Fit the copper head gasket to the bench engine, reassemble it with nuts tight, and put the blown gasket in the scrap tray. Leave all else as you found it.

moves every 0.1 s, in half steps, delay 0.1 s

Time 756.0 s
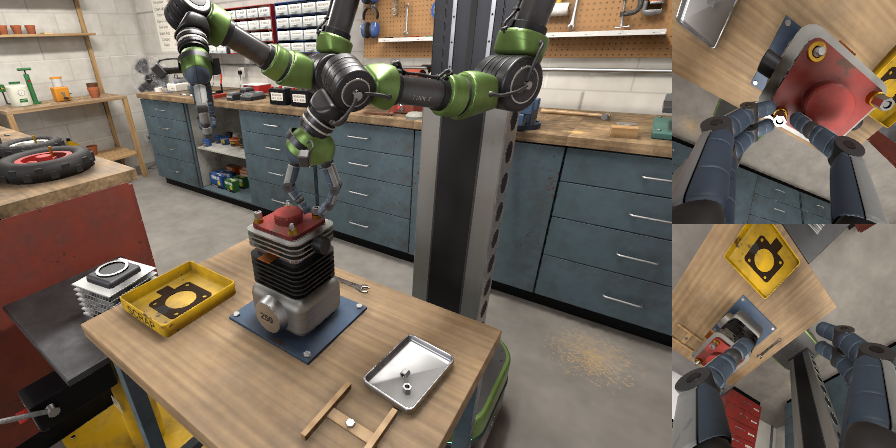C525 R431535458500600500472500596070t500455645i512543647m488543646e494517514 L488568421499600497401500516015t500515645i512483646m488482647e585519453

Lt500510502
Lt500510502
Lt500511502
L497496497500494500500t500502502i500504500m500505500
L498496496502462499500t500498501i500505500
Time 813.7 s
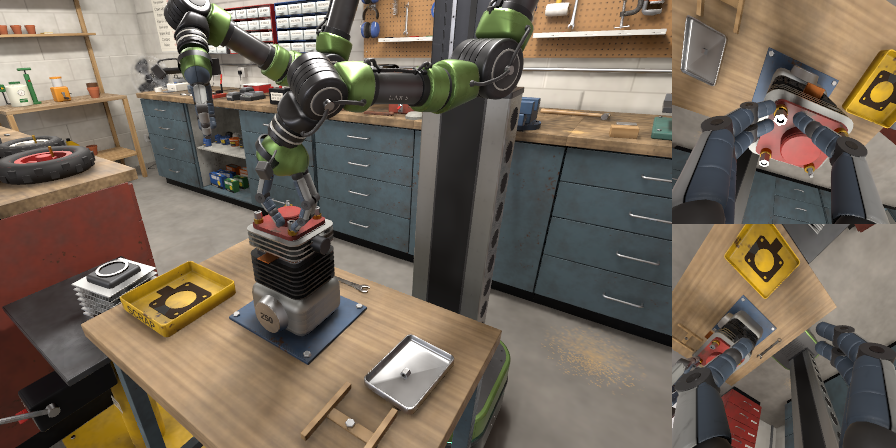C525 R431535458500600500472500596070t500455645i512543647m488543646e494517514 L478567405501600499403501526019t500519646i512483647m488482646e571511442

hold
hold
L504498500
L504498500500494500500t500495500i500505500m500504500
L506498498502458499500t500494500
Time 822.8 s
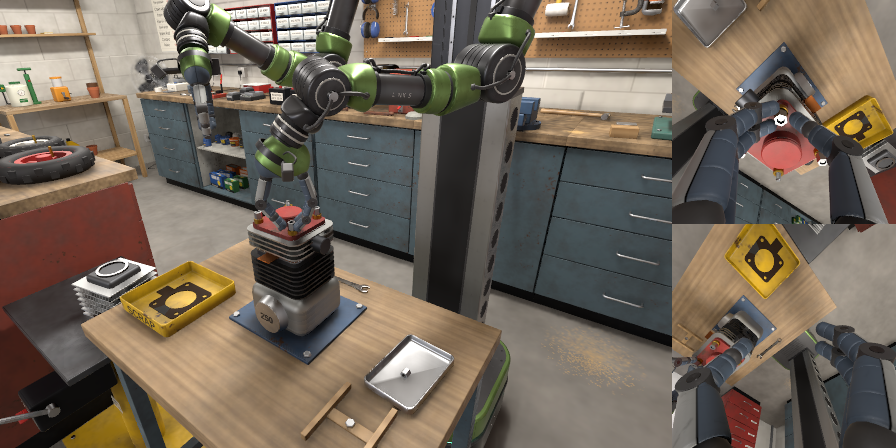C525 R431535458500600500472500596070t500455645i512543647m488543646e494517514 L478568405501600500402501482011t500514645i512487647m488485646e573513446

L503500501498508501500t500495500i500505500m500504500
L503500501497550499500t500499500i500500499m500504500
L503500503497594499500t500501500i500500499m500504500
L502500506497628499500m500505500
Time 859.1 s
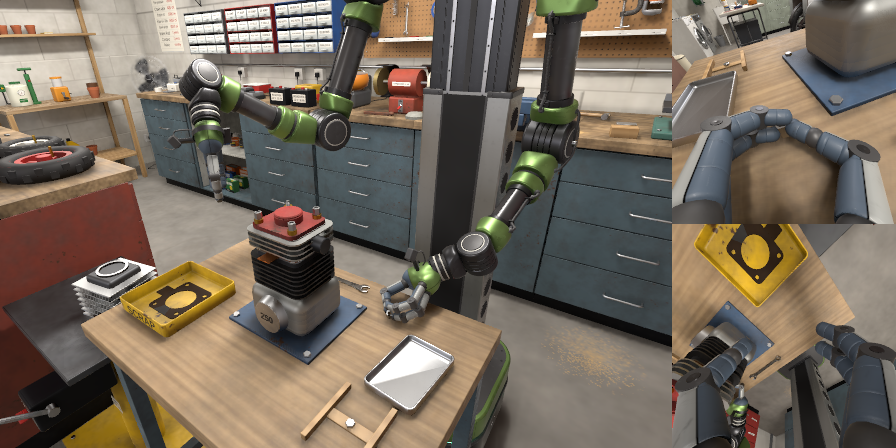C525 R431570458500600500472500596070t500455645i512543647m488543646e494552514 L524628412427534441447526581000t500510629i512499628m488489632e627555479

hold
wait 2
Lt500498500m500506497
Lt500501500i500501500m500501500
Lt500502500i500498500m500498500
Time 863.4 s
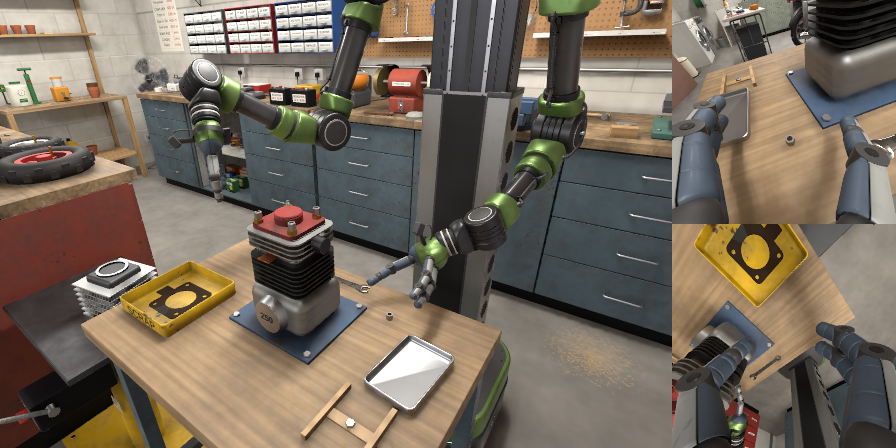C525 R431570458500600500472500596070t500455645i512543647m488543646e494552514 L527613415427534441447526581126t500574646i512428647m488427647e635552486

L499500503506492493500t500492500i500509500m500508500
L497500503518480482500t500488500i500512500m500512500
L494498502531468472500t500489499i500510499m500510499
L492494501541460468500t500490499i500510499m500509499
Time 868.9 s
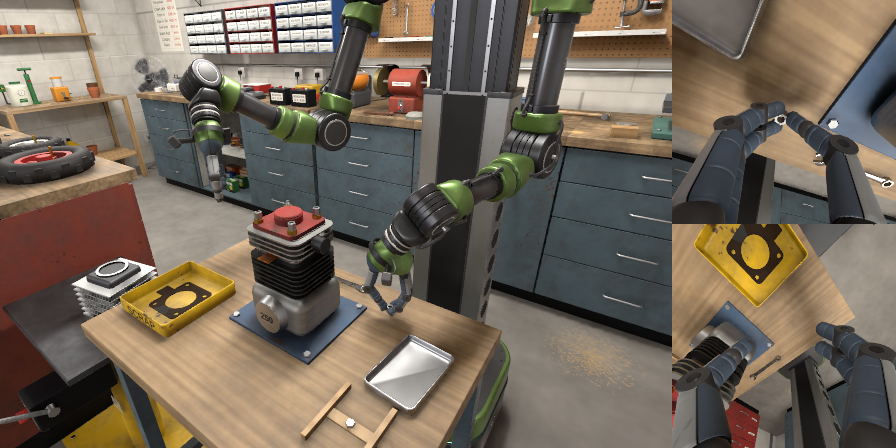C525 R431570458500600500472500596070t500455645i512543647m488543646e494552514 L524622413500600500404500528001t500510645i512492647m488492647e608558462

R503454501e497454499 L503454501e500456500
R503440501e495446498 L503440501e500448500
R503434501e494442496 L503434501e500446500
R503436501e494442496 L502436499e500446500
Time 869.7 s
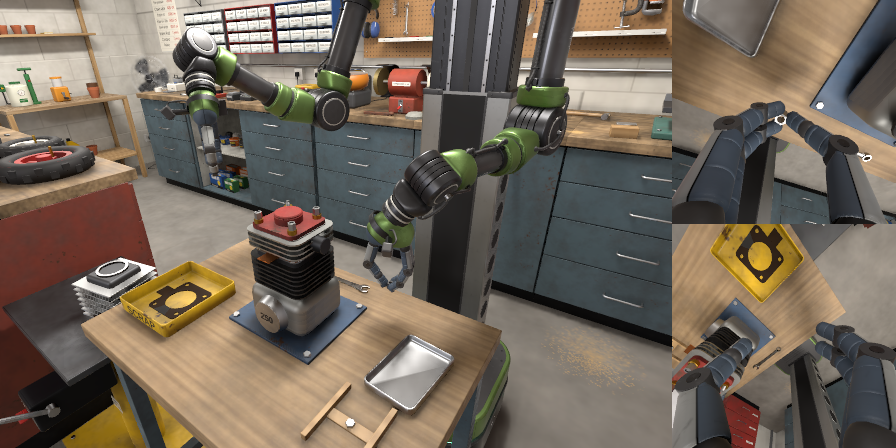C525 R431554458500600500472500596070t500455645i512543647m488543646e493537514 L524606413500600500404500528001t500510645i512492647m488492647e608543462

R503446501e497444499 L503446501e500446500
R503446501e497444499 L503446501e500446500
R503444501e497444499 L503444501e500446500
R503446501e497444499 L502446499e499446498
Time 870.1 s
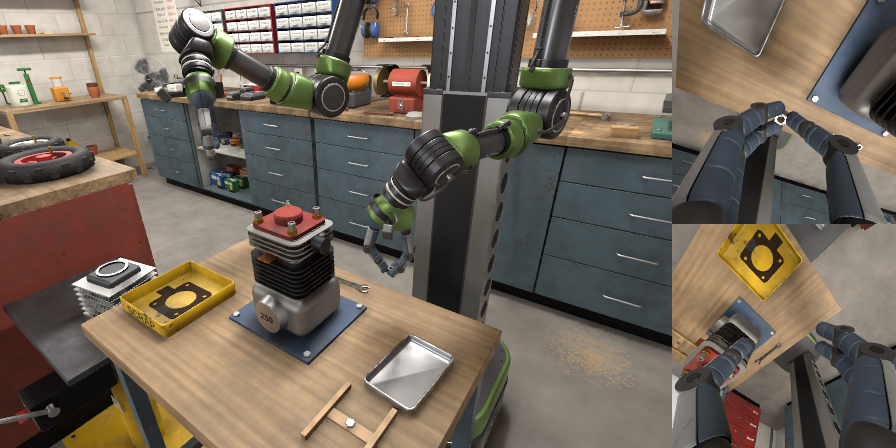C525 R431546458500600500472500596070t500455645i512543647m488543646e493528514 L524597413500600500404500528001t500510645i512492647m488492647e608534462

R503448501e500446500 L502448499e499446498
R503456501e503446501 L502456499e497446499
R503470501e503460501 L501470502e499458498
hold
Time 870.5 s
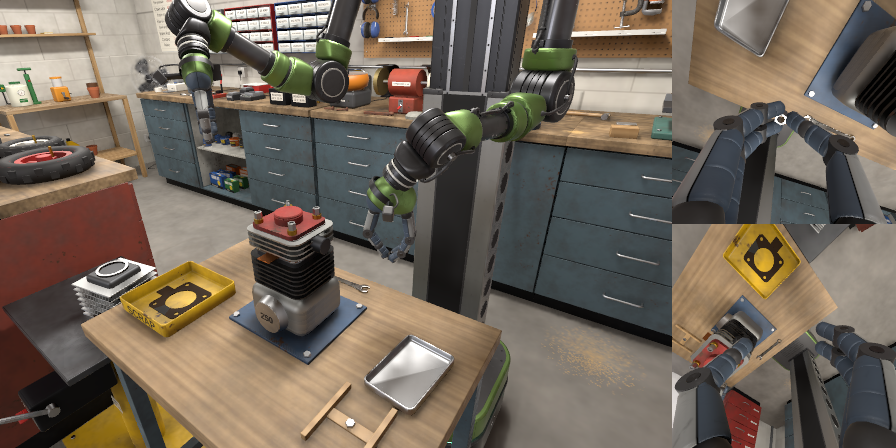C525 R431537458500600500472500596070t500455645i512543647m488543646e493519514 L524589413500600500404500528001t500510645i512492647m488492647e608526462

hold
hold
hold
L489478505501498502500
L475456513501494502500
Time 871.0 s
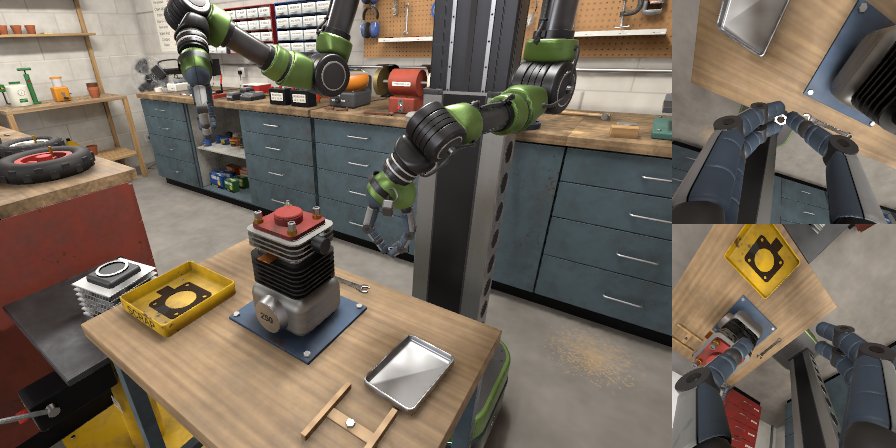C525 R431536458500600500472500596070t500455645i512543647m488543646e494517514 L524587413500600500404500528001t500510645i512492647m488492647e608523462

L456428519501490502500
L444412526500488500500
L432404529500486500500
L426402531500484500500
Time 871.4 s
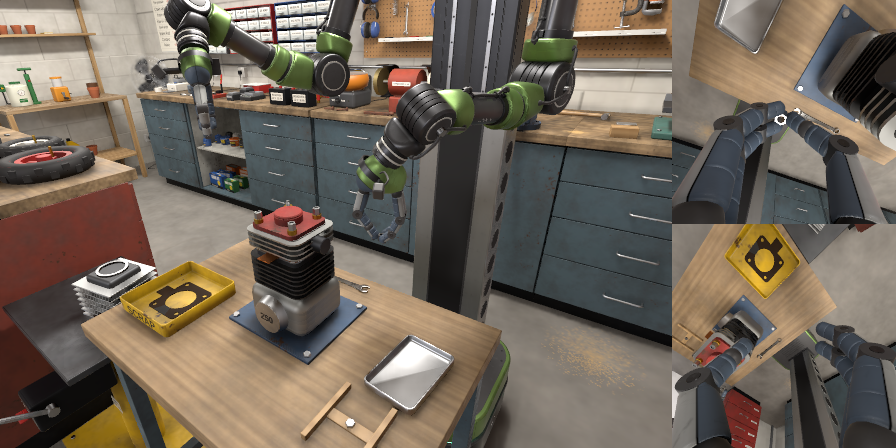C525 R431535458500600500472500596070t500455645i512543647m488543646e494517514 L518578415500600500403500524001t500510645i512492647m488492647e606523461

L419406534500484500500
L411414537500482500500
L402434541500480500500
L393452545501478502500
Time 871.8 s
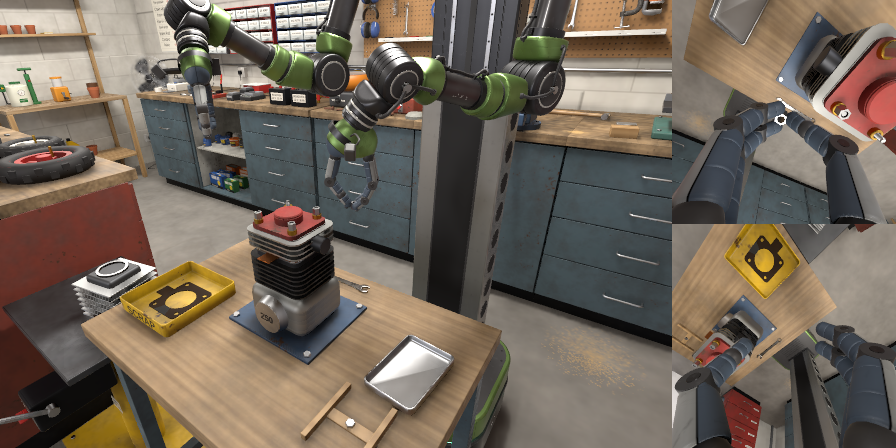C525 R431536458500600500472500596070t500455645i512543647m488543646e494517514 L505563420500600500401500515001t500510645i512492647m488492647e598522457

L387472547501476502500
L386486548501476502500
L391502546501478502500
L406514539499482503500
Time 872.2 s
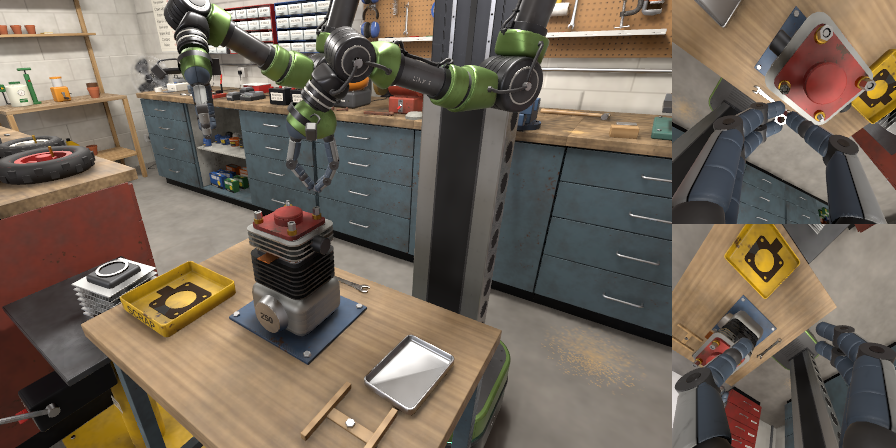C525 R431536458500600500472500596070t500455645i512543647m488543646e494517514 L487558427500600500400500502001t500510645i512492647m488492647e585519455

L436526529499486503500
L466532517
L490526506
hold
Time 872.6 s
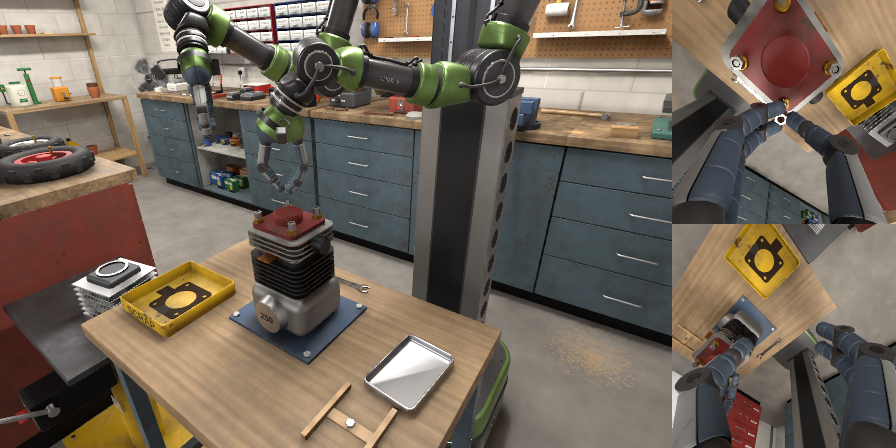C525 R431536458500600500472500596070t500455645i512543647m488543646e494517514 L474561432500600500400500493001t500510645i512492647m488492647e575515455

hold
R503498501
hold
hold
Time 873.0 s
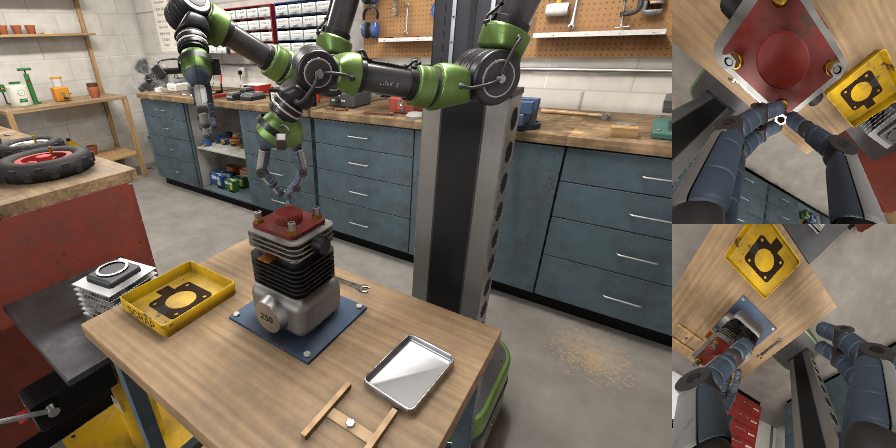C525 R431536458500600500472500596070t500455645i512543647m488543646e494517514 L473563433499600500400499493001t500510645i512492647m488492647e575515455

L502504499
L504510498499500498500
L504514498
L504514498
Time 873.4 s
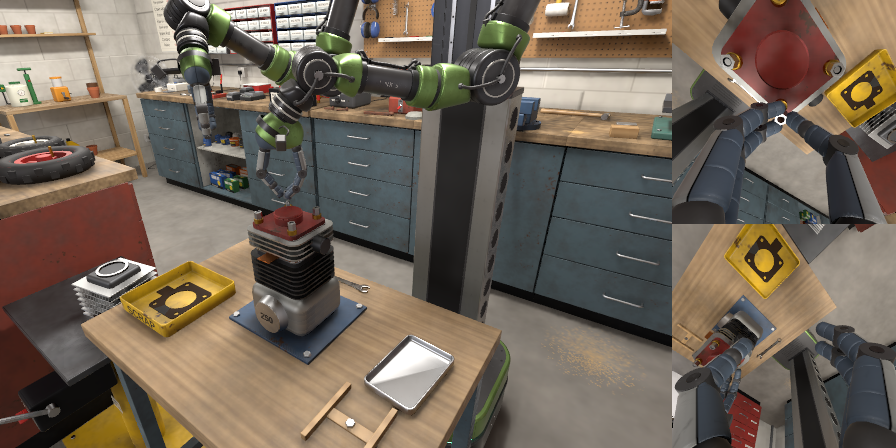C525 R431536458500600500472500596070t500455645i512543647m488543646e494517514 L473564432499600500400499493001t500510645i512492647m488492647e575515455

L502512499
L502510499
hold
hold
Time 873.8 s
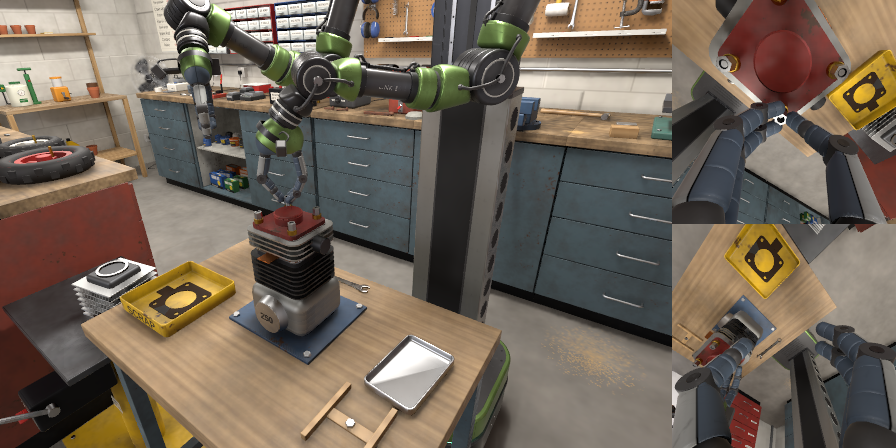C525 R431536458500600500472500596070t500455645i512543647m488543646e494517514 L473566432500600500400500493001t500510645i512492647m488492647e575515455

hold
L502500499500512500500i500507497m500509496
L502500499500526500500t500492497i500508497
L503500501500550500500
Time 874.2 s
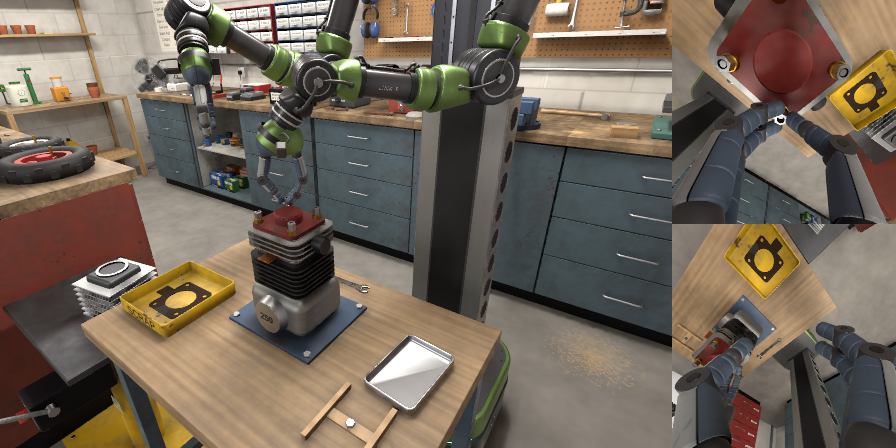C525 R431536458500600500472500596070t500455645i512543647m488543646e494517514 L473567432500600500400500494001t500510645i512492647m488492647e575515455

L503498501500570500500
L503500501500592500500
L503500503500608500500
L503500503503618501500
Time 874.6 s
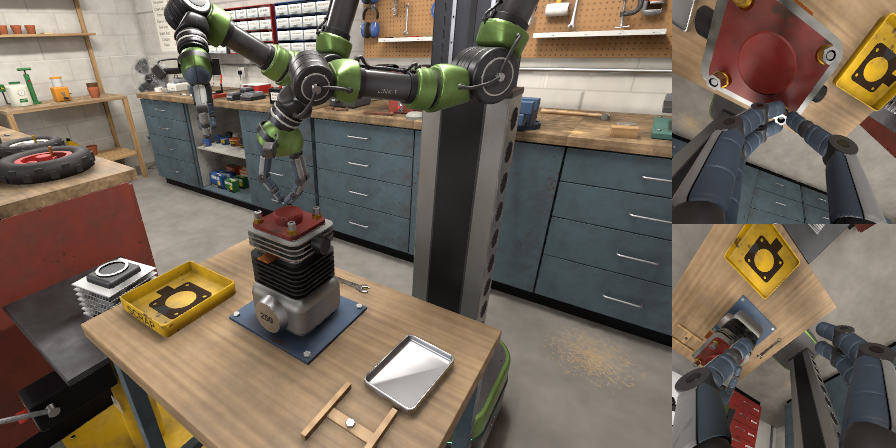C525 R431536458500600500472500596070t500455645i512543647m488543646e494517514 L473567433501600499404501527000t500510645i512493647m488492646e573514453

L503500503503624501500
L503498501503626501500
L505498502503626501500
L504498500502626499500
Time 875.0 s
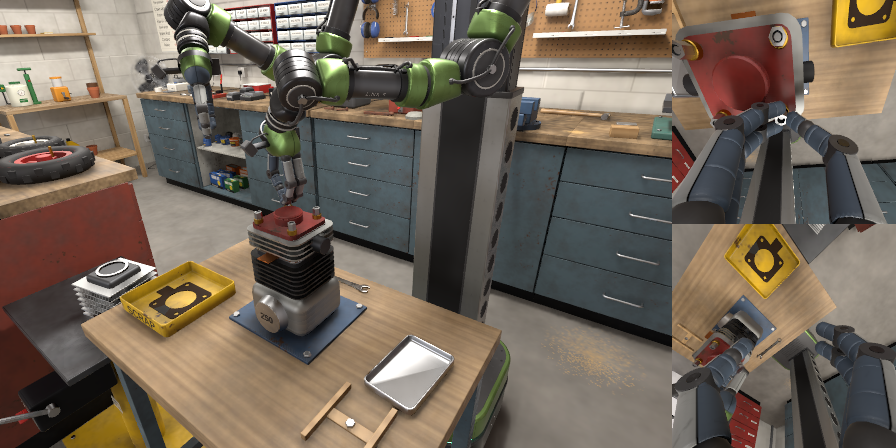C525 R431535458500600500472500596070t500455645i512543647m488543646e494517514 L474567433501600499441501581000t500510645i512493646m488492646e565510448

L504500500502626499500
L504500500502626499500
L504498500502620499500
L504498500502586499500
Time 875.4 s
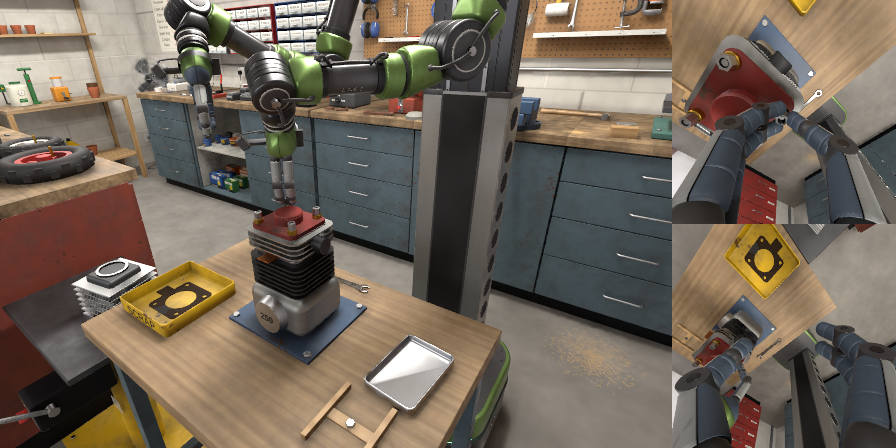C525 R431535458500600500472500596070t500455645i512543647m488543646e494517514 L474567433500600499507501600000t500511645i512494646m488493646e554501444

L504498500502550499500
hold
L503498501500506500500
hold
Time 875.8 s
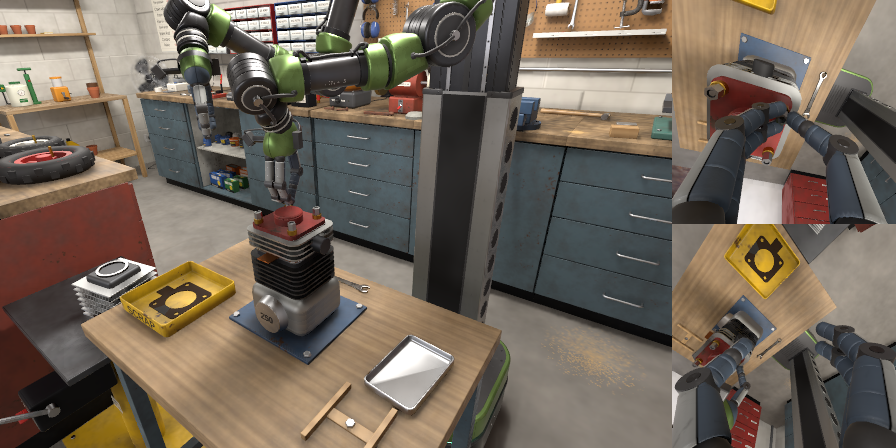C525 R431536458500600500472500596070t500455645i512543647m488543646e494517514 L474567433500600501544499590000t500511645i512494646m488493646e548496443

hold
L503498503500498500500t500495498i500503499m500504499
L503498503500492500500t500501500i500501500m500501500
L504498505500482500500t500502500i500499500m500499500
L503498503500464500500t500503500i500497499m500498499
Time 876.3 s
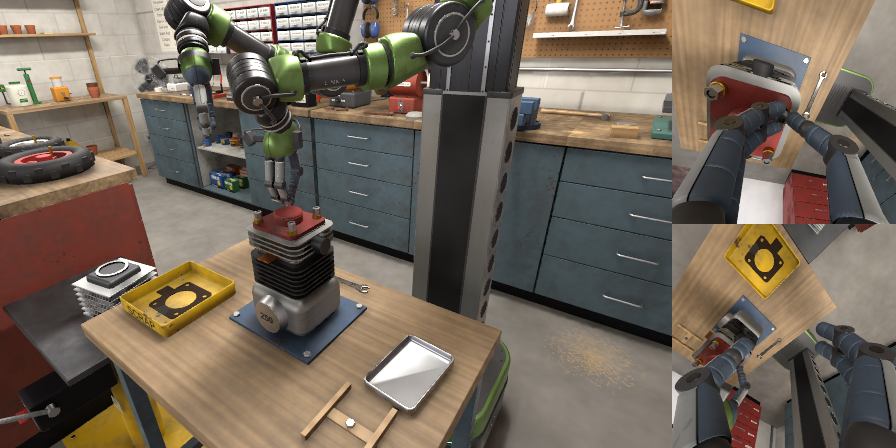C525 R431536458500600500472500596070t500455645i512543647m488543646e494517514 L474567433500600500543500590002t500511645i512493647m488492647e548496443

L502498504498432501500t500503499i500496499m500496499
L500498504498398501500t500507500i500490500m500493500
L500498504500374500500t500505500i500490500m500492500
L502498504501364502500i500494500m500493500
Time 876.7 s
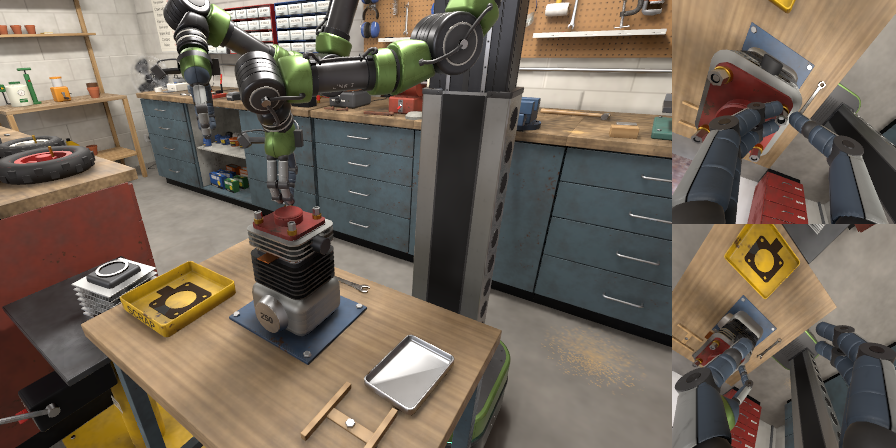C525 R431536458500600500472500596070t500455645i512543647m488543646e494517514 L474567433500600499513501599011t500516645i512488646m488487646e553501444

L503498501501362502500i500498500m500497500
L502498499501362502500m500500501
L499498498501360502500m500501500
L499498498501368502500
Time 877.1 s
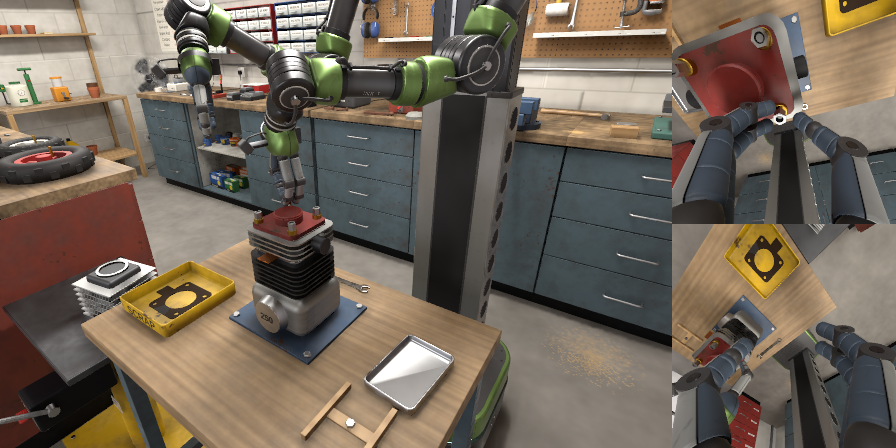C525 R431535458500600500472500596070t500455645i512543647m488543646e494517514 L474567433501600499440501580020t500519645i512483646m488481647e565510448

L500498500502404504500
hold
L501498502499480503500
hold
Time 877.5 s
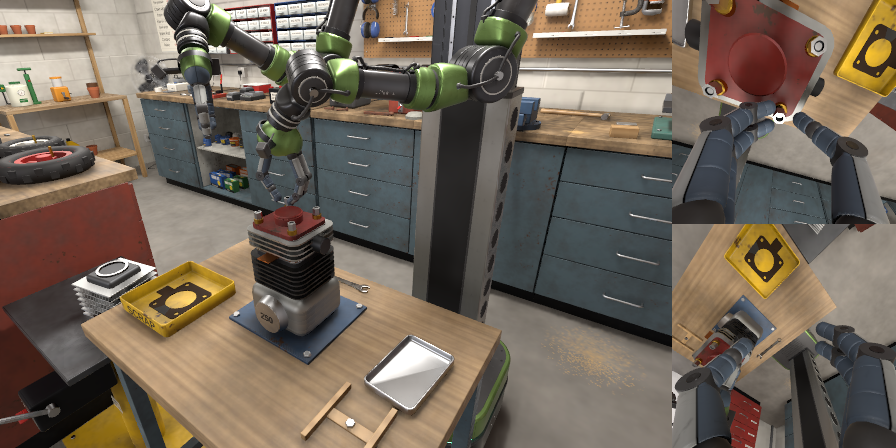C525 R431536458500600500472500596070t500455645i512543647m488543646e494517514 L473567433500600500405500533019t500519645i512483646m488482646e573514452

hold
hold
L505500496500458500500t500496500i500504500m500505500
L504500494500424500500
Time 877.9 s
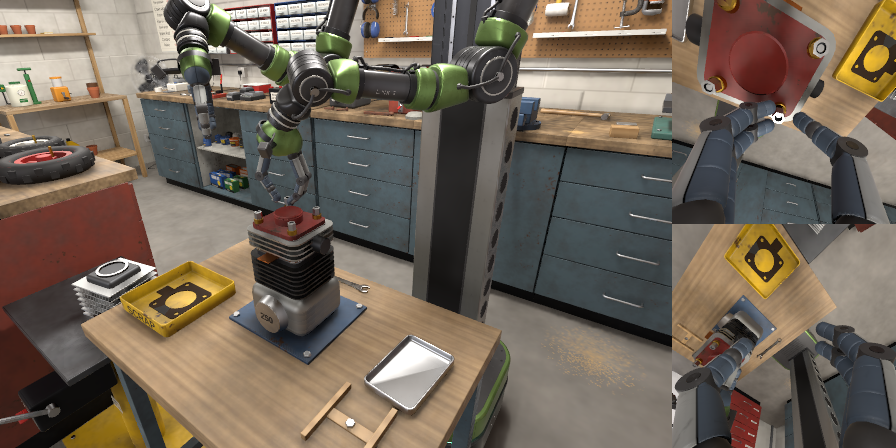C525 R431536458500600500472500596070t500455645i512543647m488543646e494517514 L473567433500600500405500530019t500519645i512483646m488482646e573514453

L503500497501424502500t500496500i500504500m500505500
L502498499t500495500i500504500m500505500
Li500504500m500499500
L502498499500508500500t500495500i500504500m500499500
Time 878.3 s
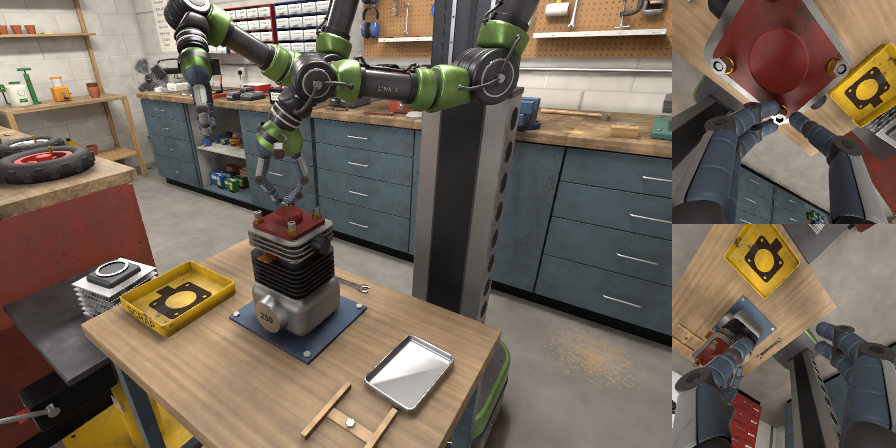C525 R431535458500600500472500596070t500455645i512543647m488543646e494517514 L473567432500600500400500496009t500514645i512487646m488488647e575515455

L503500501499550498500t500495500i500499500m500498500
L502500504499594498500t500495500
L504498505500628500500t500499499i500503499m500502499
L504498505501642502500t500494497i500507498m500506498
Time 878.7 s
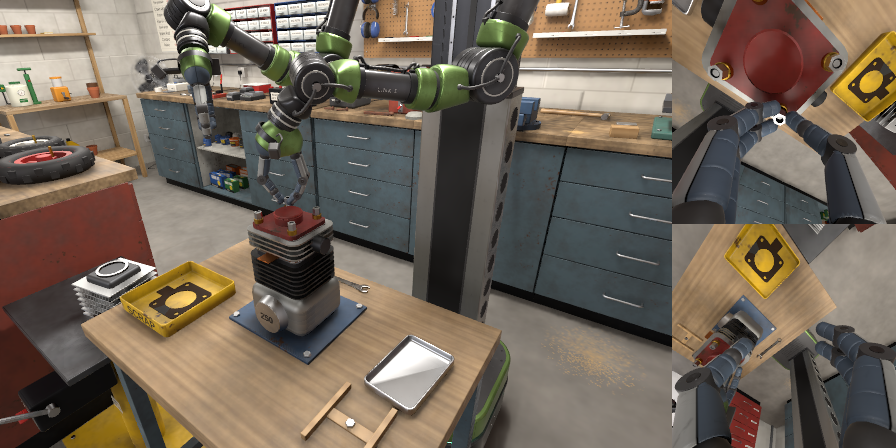C525 R431536458500600500472500596070t500455645i512543647m488543646e494517514 L473567432501600500401501515005t500509646i512487647m488486647e573514453

L506498504503648501500t500490494i500510496m500510496
L506496504503648501500t500488494i500509497m500510497
L505496502503648501500m500508497
L507496501503648501500
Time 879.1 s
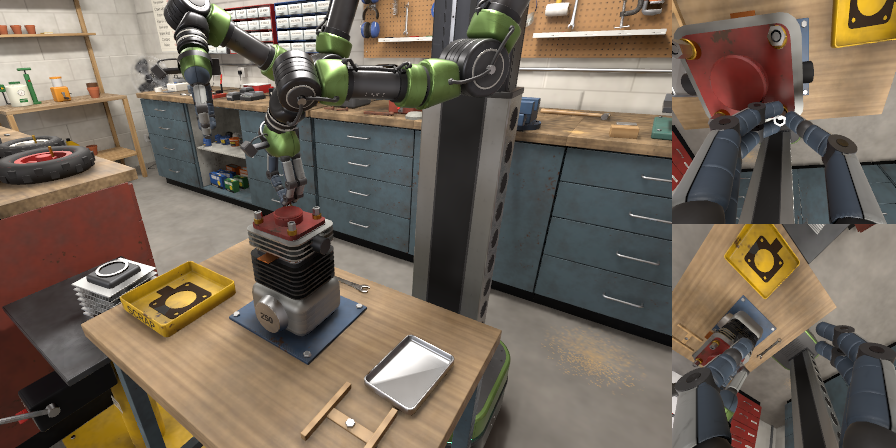C525 R431535458500600500472500596070t500455645i512543647m488543646e494517514 L473567433501600499442501581001t500508645i512491646m488490645e565510448

L506496500502650499500
L506494498502642499500
L506494498501604497500
hold
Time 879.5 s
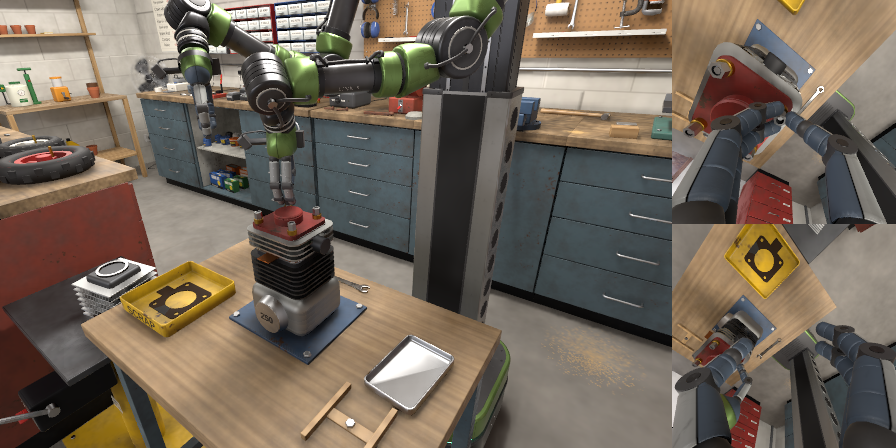C525 R431535458500600500472500596070t500455645i512543647m488543646e494517514 L474567433499600499520501598001t500509645i512492646m488490645e552500444

hold
L502494499500506500500
hold
L501494497500500500500
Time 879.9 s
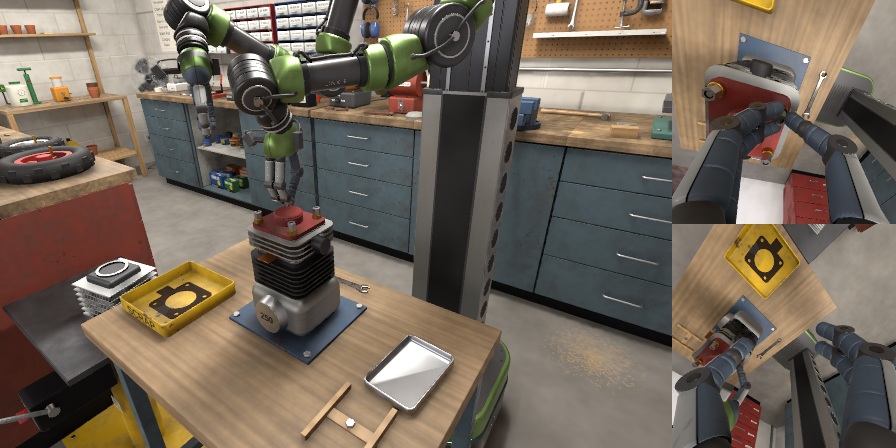C525 R431536458500600500472500596070t500455645i512543647m488543646e494517514 L474567433500600500544500590001t500509645i512491646m488490645e548496444

hold
hold
hold
L501496497498496501500t500494498i500504499m500503499
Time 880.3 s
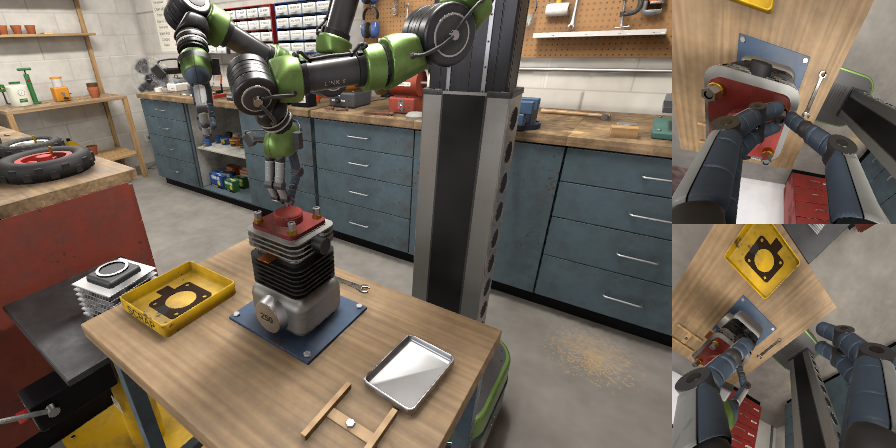C525 R431536458500600500472500596070t500455645i512543647m488543646e494517514 L474567433501600500544499590001t500509645i512491646m488490645e548496444

L501496497498492501500t500501500i500501500m500501500
L500496500498480501500t500501500i500498500m500498500
L500498500500464500500t500502500i500497500m500497500
L501498502500432500500t500502499i500495500m500496500
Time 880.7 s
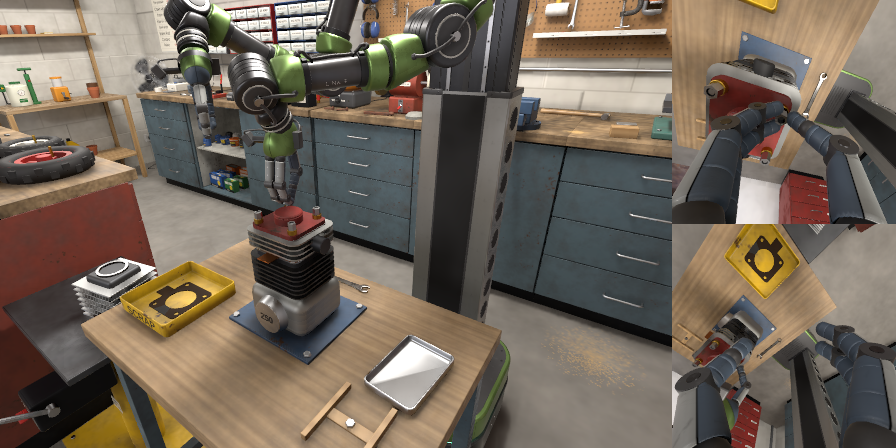C525 R431535458500600500472500596070t500455645i512543647m488543646e494517514 L474567433500600500539500592005t500511645i512490646m488489646e548496444

L500498500500400500500t500506499i500494500m500494500
L501498502500376500500t500507499i500495500m500493500
L501498502501364502500t500505500i500496500m500496500
L501498502501360502500t500502501m500499501
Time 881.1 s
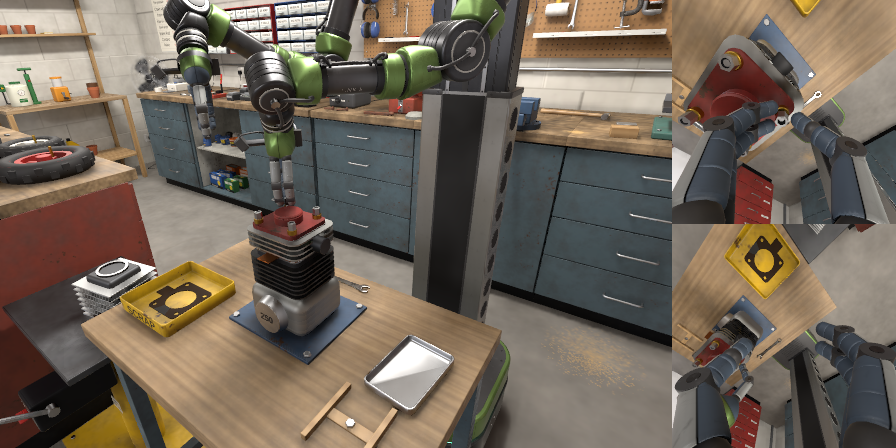C525 R431536458500600500472500596070t500455645i512543647m488543646e494517514 L473567433501600499486501599017t500518644i512485646m488482646e556503444

L500498500501360502500
L500498500501360502500
L500498500501368502500
L500498500499404503500
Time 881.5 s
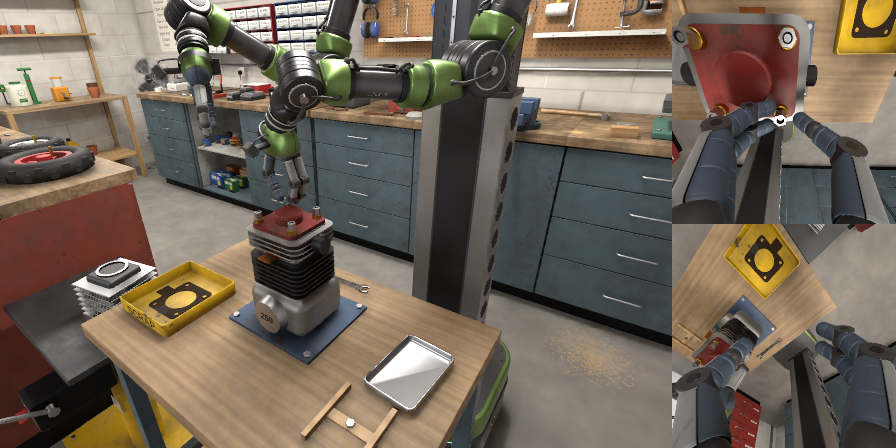C525 R431535458500600500472500596070t500455645i512543647m488543646e494517514 L473567433501600500420501559019t500519645i512483646m488482647e568511449

hold
L500498500499480503500
hold
L503498501
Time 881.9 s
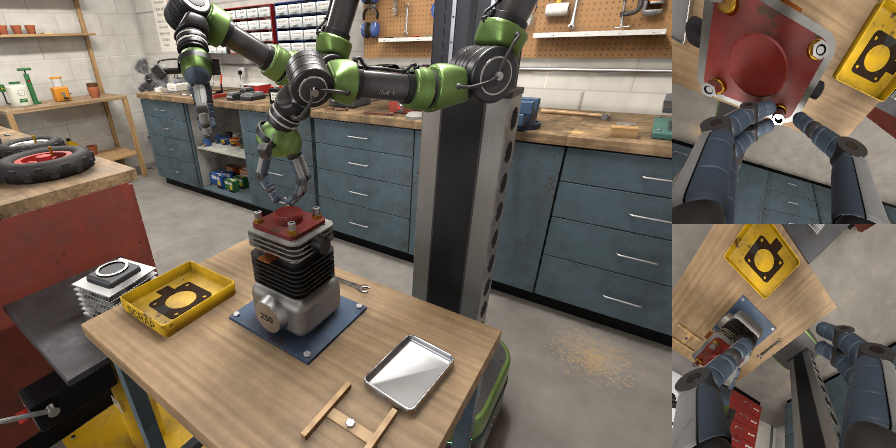C525 R431536458500600500472500596070t500455645i512543647m488543646e494517514 L473567433500600500405500530019t500519645i512483646m488482647e572514452

hold
L504498500500478500500t500495500i500504501m500505500
L506500498500438500500
L506500498500422500500t500495500i500505500m500505500
L504498498501440502500t500495500i500506500m500501500
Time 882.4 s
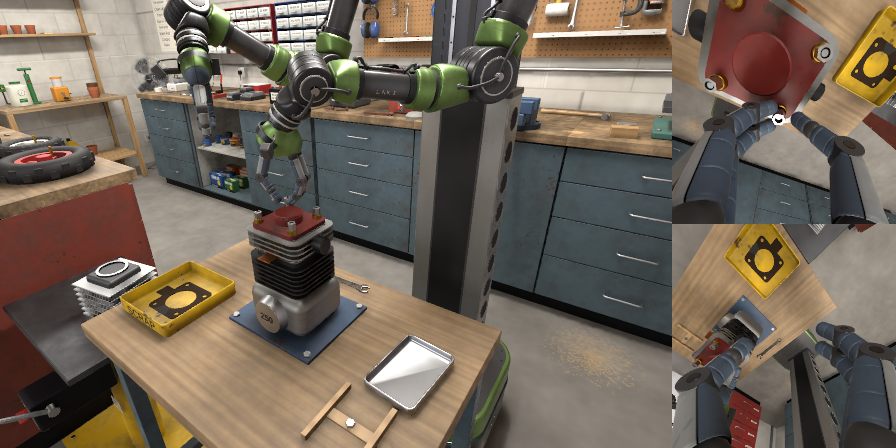C525 R431536458500600500472500596070t500455645i512543647m488543646e494517514 L473567433501600500402501520013t500515646i512485647m488485647e573514453

Lt500495500i500506500
L502498499500494500500t500495500i500501500
L503498501500528500500t500495500
L503500503499574498500t500497499i500505498m500504499
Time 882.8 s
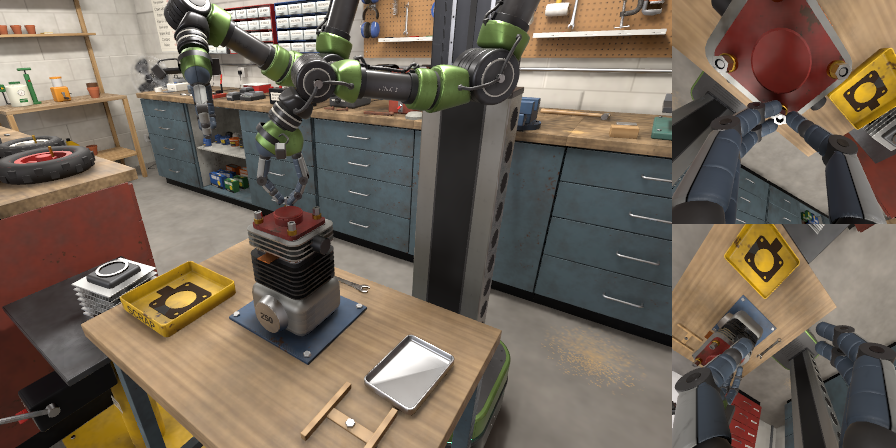C525 R431536458500600500472500596070t500455645i512543647m488543646e494517514 L473567432500600500400500494005t500510646i512489648m488486647e575515455

L504500505500614500500t500494496i500510496m500508497
L504498505500636500500t500492495i500511496m500508497
L504498505501644502500t500490495
L504496505503648501500t500489495
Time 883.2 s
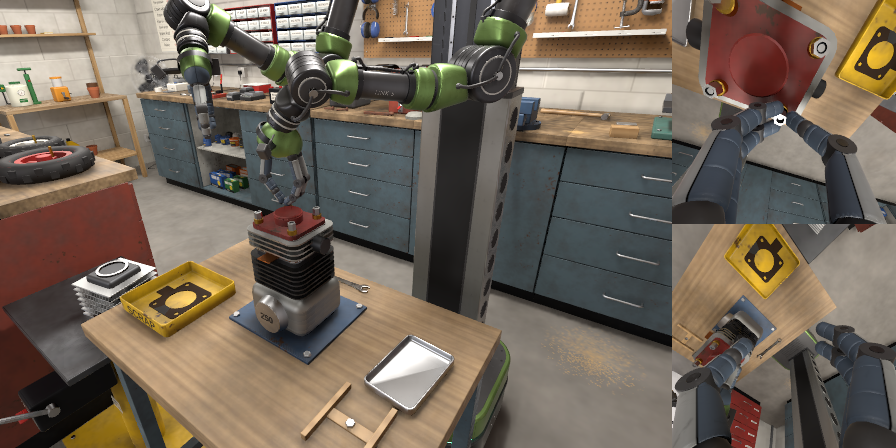C525 R431536458500600500472500596070t500455645i512543647m488543646e494517514 L473567433502600499410502543002t500509645i512491646m488490646e571513451

L505496502503648501500t500488494i500510496m500506498
L507496501503648501500
L506496500503648501500
L506496498502648499500t500489495
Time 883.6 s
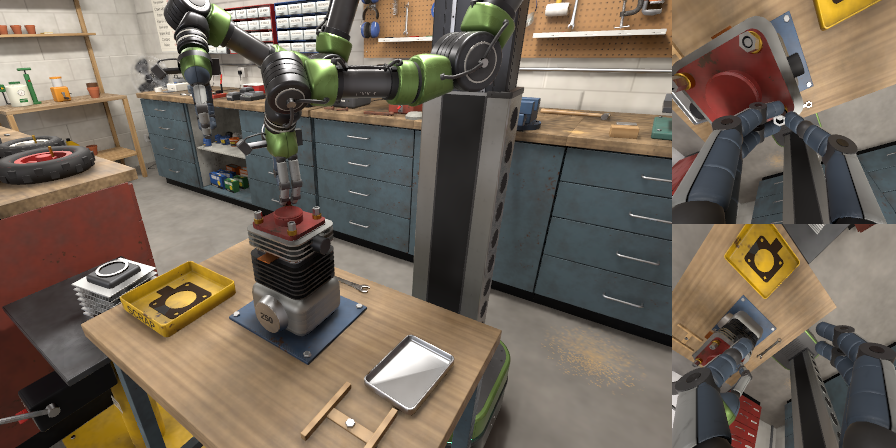C525 R431536458500600500472500596070t500455645i512543647m488543646e494517514 L474567433500600499470501595001t500508644i512492646m488490646e561506446

L506494498502624499500
L504494498502580499500
hold
hold
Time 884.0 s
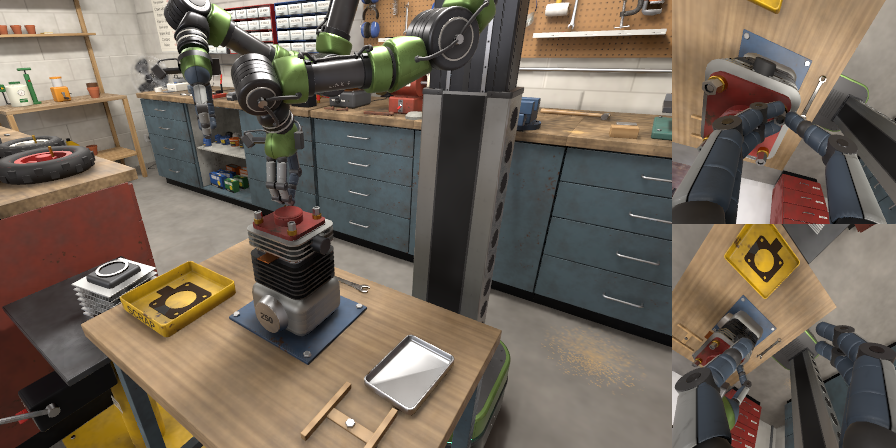C525 R431536458500600500472500596070t500455645i512543647m488543646e494517514 L474567433500600500540500592000t500509645i512492646m488490646e549497444

hold
hold
L502496499498496501500t500491496i500507497m500504498
L502496499498492501500t500497499i500502499m500501499
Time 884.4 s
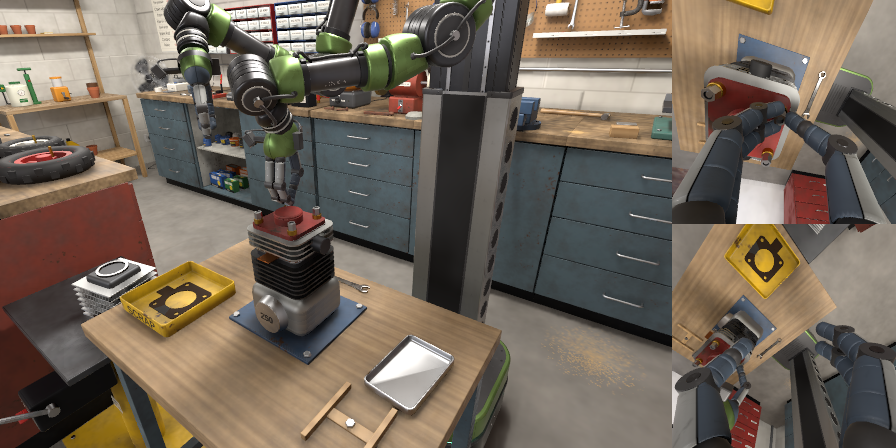C525 R431535458500600500472500596070t500455645i512543647m488543646e494517514 L474567433500600501544499590001t500509645i512492646m488490646e548496444

L502496499498480501500t500501500i500499500m500499500
L500496500500464500500t500502500i500498500m500498500
L500498500500432500500t500503500i500497500m500497500
L500500500500398500500t500504500i500496500m500496500
